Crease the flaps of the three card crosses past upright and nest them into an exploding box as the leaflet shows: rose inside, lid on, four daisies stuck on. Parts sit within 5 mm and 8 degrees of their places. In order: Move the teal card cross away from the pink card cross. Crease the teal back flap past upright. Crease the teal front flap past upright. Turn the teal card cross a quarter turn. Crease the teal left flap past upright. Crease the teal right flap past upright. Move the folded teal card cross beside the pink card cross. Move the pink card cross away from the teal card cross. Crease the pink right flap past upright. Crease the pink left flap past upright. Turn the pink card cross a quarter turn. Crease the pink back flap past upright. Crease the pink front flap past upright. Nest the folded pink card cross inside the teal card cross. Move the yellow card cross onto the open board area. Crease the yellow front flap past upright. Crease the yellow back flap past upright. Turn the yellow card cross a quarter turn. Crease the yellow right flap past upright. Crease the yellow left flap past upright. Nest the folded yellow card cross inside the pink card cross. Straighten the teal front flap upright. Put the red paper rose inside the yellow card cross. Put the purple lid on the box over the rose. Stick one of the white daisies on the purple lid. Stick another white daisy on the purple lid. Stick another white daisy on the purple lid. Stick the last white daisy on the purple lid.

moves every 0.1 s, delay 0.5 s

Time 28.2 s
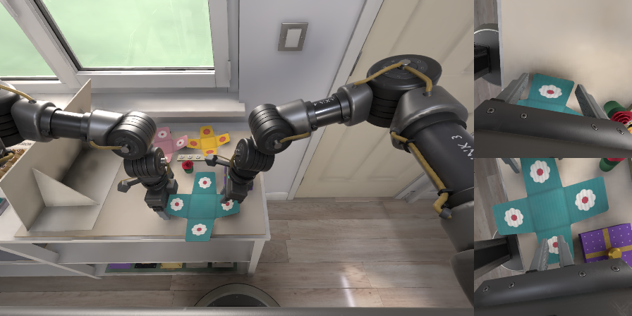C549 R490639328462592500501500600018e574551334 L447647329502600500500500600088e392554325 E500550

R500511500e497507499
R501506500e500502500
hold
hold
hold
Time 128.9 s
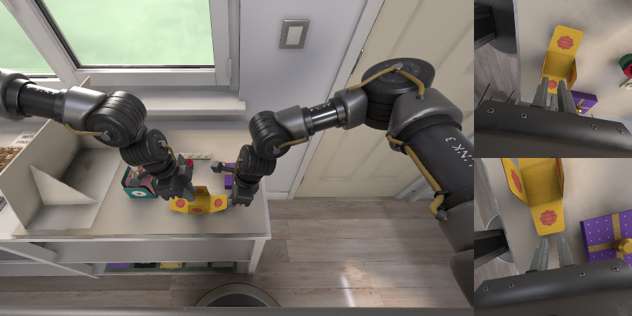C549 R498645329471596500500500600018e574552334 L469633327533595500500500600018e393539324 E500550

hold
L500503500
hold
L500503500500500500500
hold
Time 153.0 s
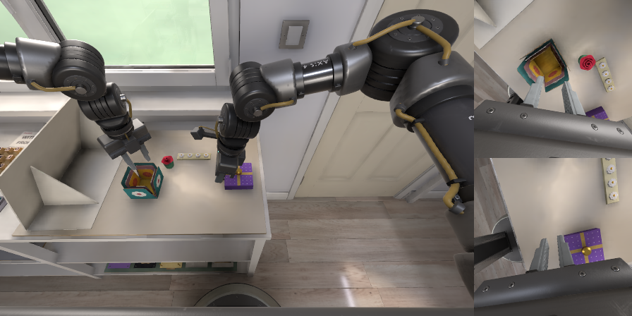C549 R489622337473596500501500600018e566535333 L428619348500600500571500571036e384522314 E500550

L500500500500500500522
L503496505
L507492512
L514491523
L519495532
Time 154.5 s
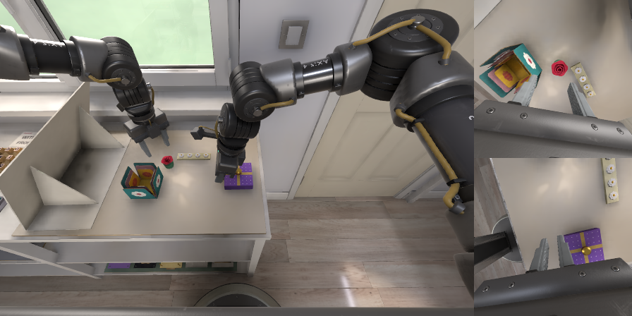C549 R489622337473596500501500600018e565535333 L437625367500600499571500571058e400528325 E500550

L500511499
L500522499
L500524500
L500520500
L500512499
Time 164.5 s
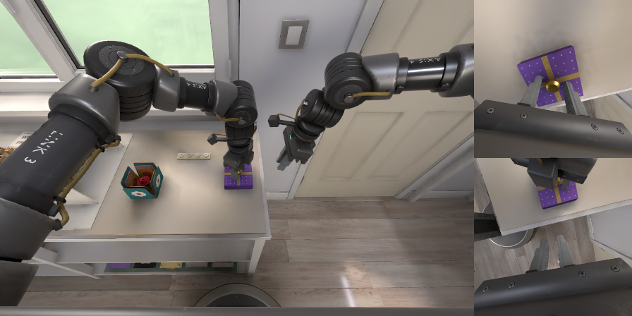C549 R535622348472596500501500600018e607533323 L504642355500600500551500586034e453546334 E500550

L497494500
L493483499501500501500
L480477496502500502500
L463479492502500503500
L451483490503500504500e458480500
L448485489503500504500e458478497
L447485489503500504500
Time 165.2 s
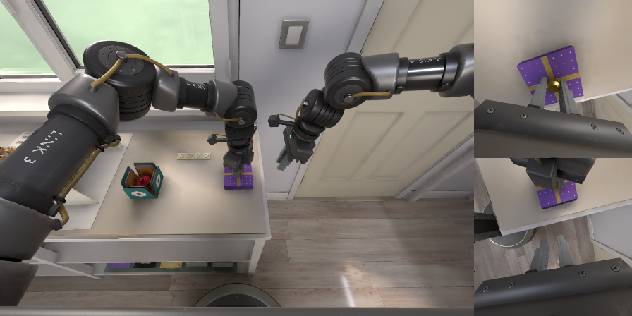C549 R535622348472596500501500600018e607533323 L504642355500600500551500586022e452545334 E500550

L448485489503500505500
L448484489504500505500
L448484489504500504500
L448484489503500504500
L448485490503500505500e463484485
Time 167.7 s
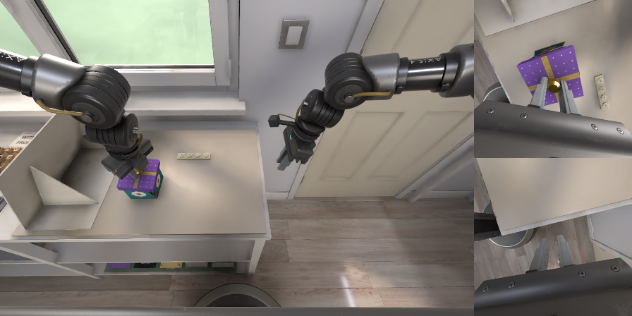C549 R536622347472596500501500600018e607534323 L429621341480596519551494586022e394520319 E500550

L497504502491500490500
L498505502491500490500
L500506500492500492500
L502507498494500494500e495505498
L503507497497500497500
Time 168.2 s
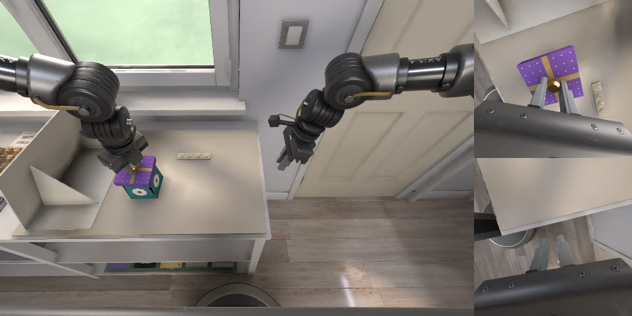C549 R536622348472596500501500600018e608534323 L424622346484597516551495586022e387523317 E500550

L503507497
L502507498
L501507499e498509502
hold
hold
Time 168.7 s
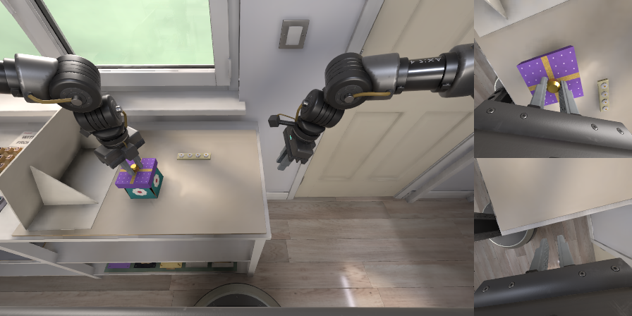C549 R536622348472596500501500600018e608534323 L424626346500600500550500586022e381528314 E500550

L500501500500500500500
hold
L500501500500500500513
hold
hold
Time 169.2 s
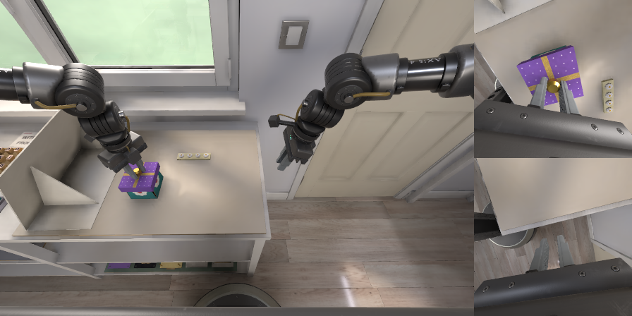C549 R536622348472596500501500600018e607534323 L425629346500600500550500586022e380531314 E500550

hold
L500497500
L500488500
L500478500
L500471500
L500471499
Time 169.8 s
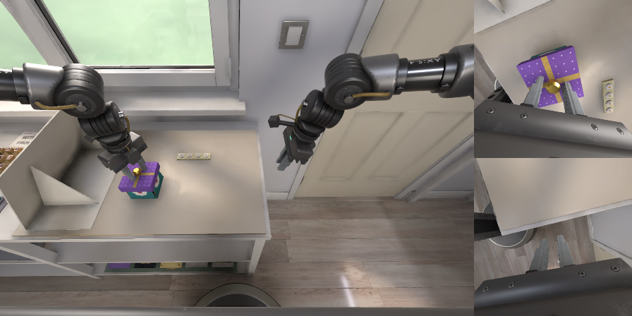C549 R536622348472596500501500600018e608534323 L425629346500600500550500586035e380531314 E500550

L500481500
hold
hold
hold
L500500499
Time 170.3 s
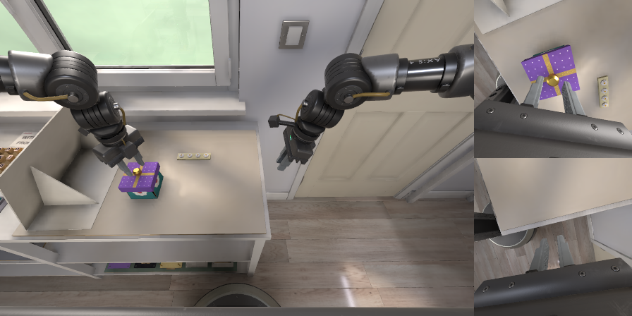C549 R536622348472596500501500600018e608534323 L424621346500600500550500586035e380527312 E500550

hold
L504500505500497500495
L510500516500493500500
L518500527500488500500
L525500535500484500500e533500522
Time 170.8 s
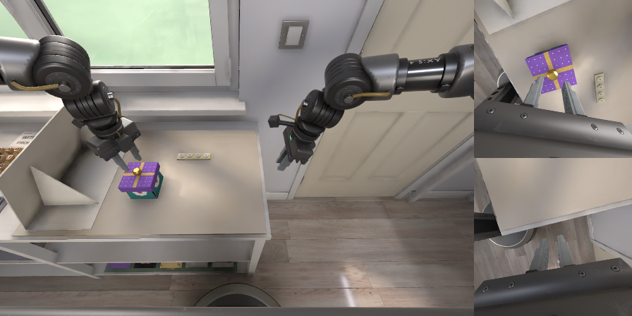C549 R536622347472596500501500600018e608534323 L424617346500600500550500586035e379524311 E500550

L529500540500481500500e539503525
L529502541500481500500e540506524
L527509539501482500500e541510523
L524520536501485500500e539519522
L520531530500489500500e533527519
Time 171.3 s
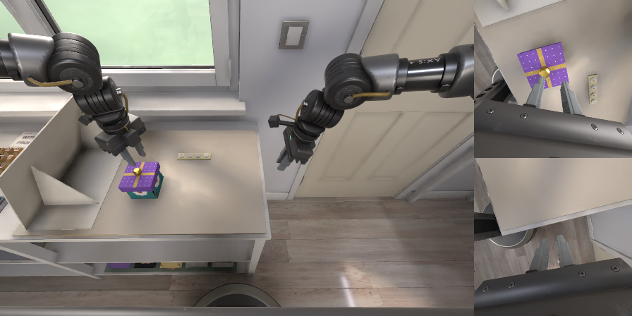C549 R536622348472596500501500600018e608534323 L428617352500600500542500591030e385524315 E500550

L515540523500491500500e528532516
L509540515501494500500
L506533510501496500500
L503522505501497500500
L502510502
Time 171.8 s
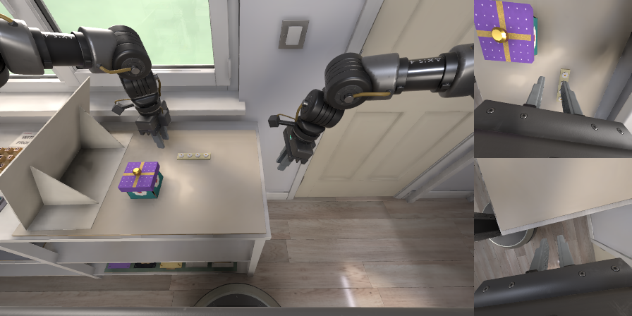C549 R536622348472596500501500600018e607534323 L444622374500600500509500600030e410532330 E500550

hold
hold
hold
L500509500
L500518500
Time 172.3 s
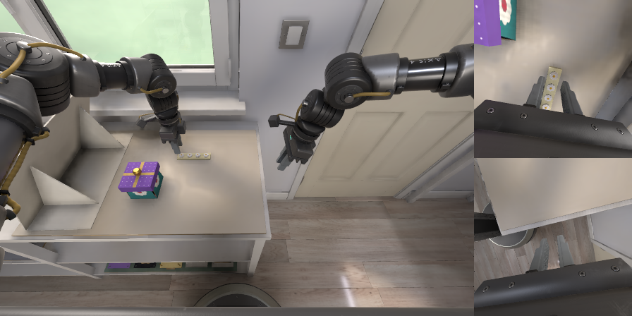C549 R536622348472596500501500600018e608534323 L448639380500600500499500600030e417543333 E500550

L501522500
L501519500
L500510500
L499503500
hold
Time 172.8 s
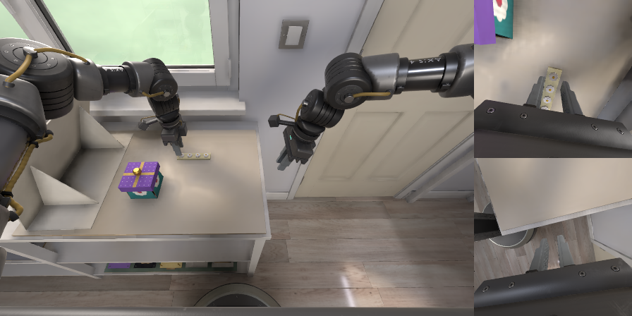C549 R536622348472596500501500600018e607534323 L449642380500600500499500600030e417546334 E500550

hold
L500500500500500500484
hold
hold
hold
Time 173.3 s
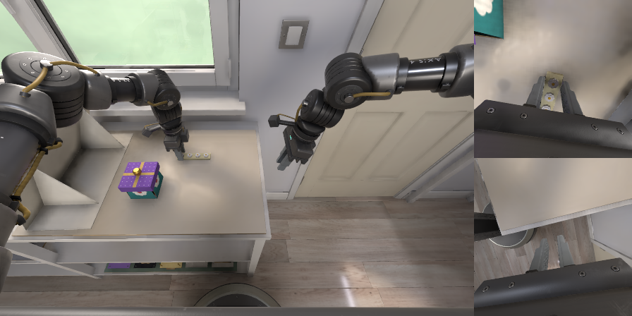C549 R536622348472596500501500600018e607534323 L449647380500600500500500600030e418549334 E500550

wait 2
L500497499
L499487498
L498475497
L495464493
L492457488e482466491
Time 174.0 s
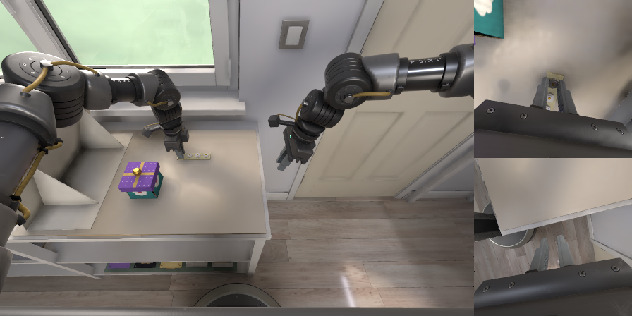C549 R536622348472596500501500600018e607534323 L449647380500600500500500600018e418550334 E500550

L489454485
L486455481
L482462475
L477472469
L472484463
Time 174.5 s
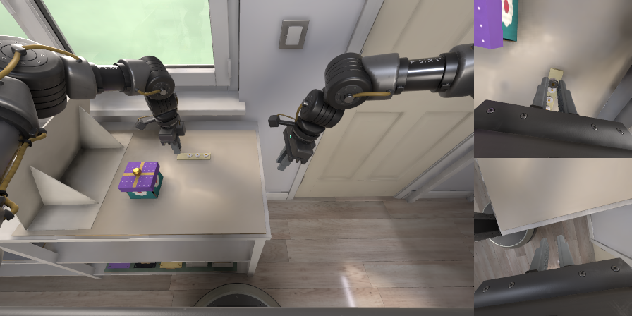C549 R536622348472596500501500600018e607534323 L447633377500600501500499600018e412539332 E500550

L470494460
L470500459e461496475
L470501459
L471506460
L473512463
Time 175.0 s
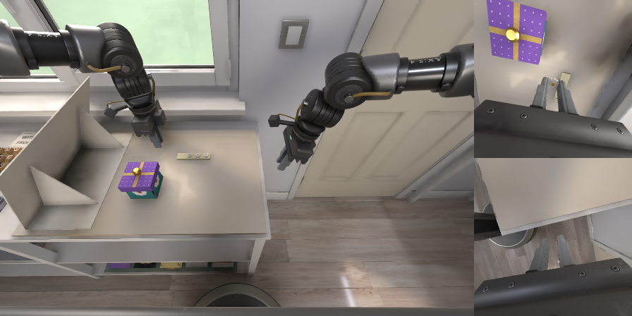C549 R536622348472596500501500600018e607534323 L438616365500600501500499600018e399527325 E500550

L480517473499499500500
L488519484
L495512494
L499504498
hold
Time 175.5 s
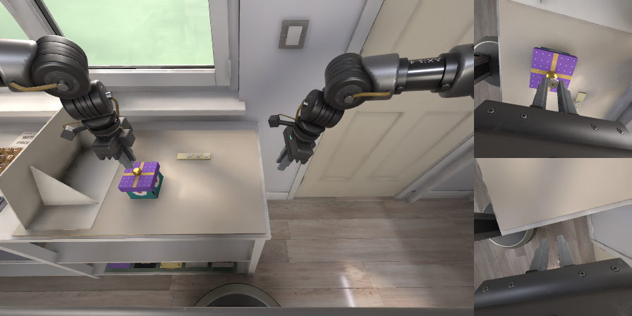C549 R536622348472596500501500600018e608534323 L421618343500600501500499600018e374528309 E500550

hold
L500507500
L500513501
L500513501
L500509500
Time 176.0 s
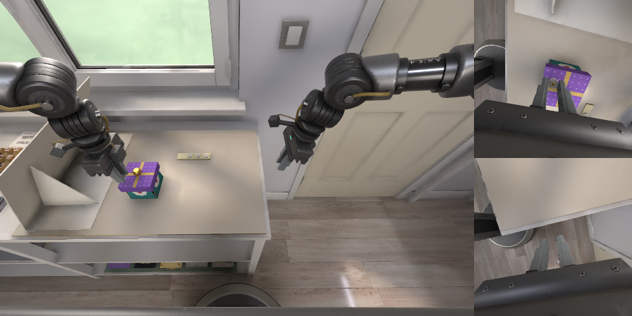C549 R536622348472596500501500600018e607534323 L417623338500600500499500600018e371531306 E500550

L500507500
L500506500
hold
hold
hold
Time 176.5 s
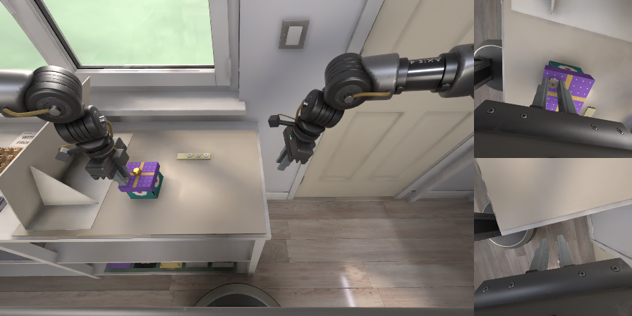C549 R536622347472596500501500600018e608534323 L417628338500600500499500600018e371534307 E500550

L500500501
hold
hold
hold
L500501500500500500512
hold
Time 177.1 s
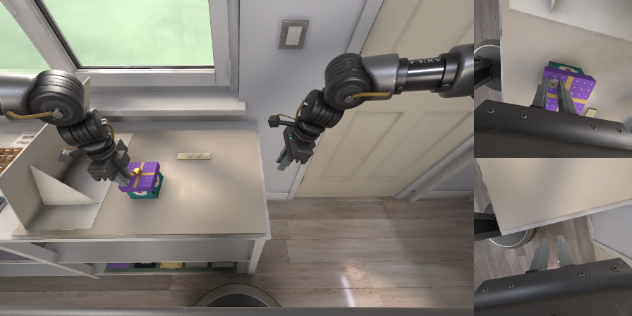C549 R536622348472596500501500600018e607534323 L417629339500600500499500600018e371535308 E500550

hold
hold
L500499499
L500491499
L501480500
L503468503
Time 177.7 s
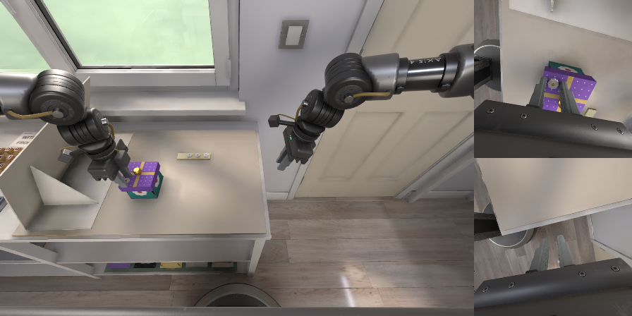C549 R536622348472596500501500600018e607534323 L417629339500600500499500600030e371535308 E500550

L506458505e506471496
L513456513e517462501
L520462521e526467509
L527475529500501501500e531480518
L532487535e537490525
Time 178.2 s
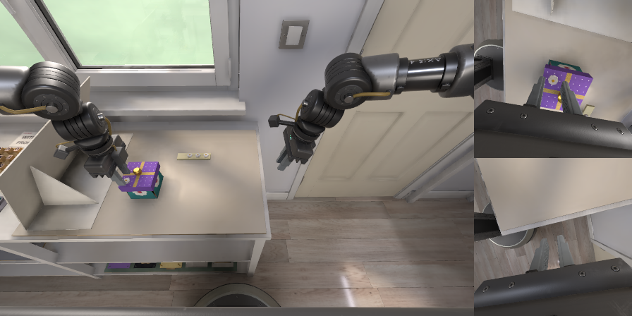C549 R536622348472596500501500600018e608534323 L418624339500600500499500600030e371533307 E500550

L534497537e541496528
L536500538e543500527
L536501537e544502525
L535502537
L533510535
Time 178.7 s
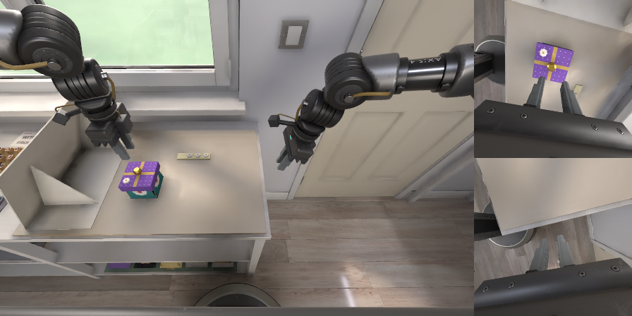C549 R536622348472596500501500600018e607534323 L427606349500600500500500600030e381518310 E500550

L529522531
L521534523
L513544516
L508550510
L506549507
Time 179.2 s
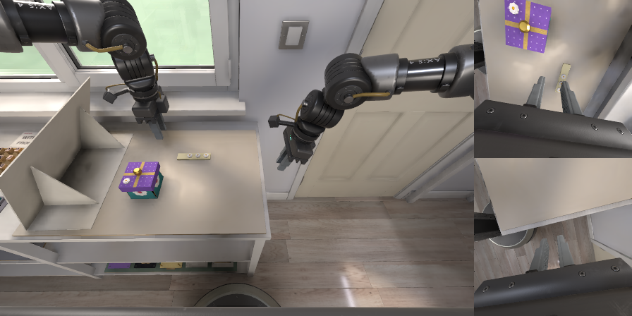C549 R536622348472596500501500600018e607534323 L448607370500600499500501600030e409520326 E500550

L505542506
L504534505
L502520502
hold
L500500500
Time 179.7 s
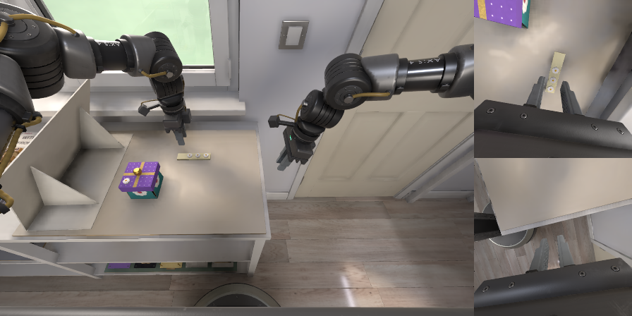C549 R536622348472596500501500600018e607534323 L455627378500600499500501600030e420533332 E500550

hold
L500500500
L500507500
L499516500
L500520500
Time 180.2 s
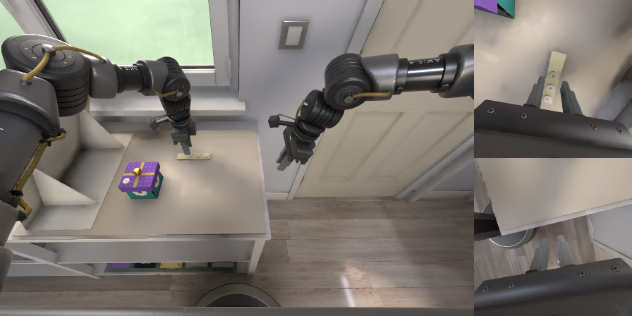C549 R536622348472596500501500600018e607534323 L457639380500600500500500600030e424543335 E500550

L500519500
L500513500
hold
hold
L500499500500500500485
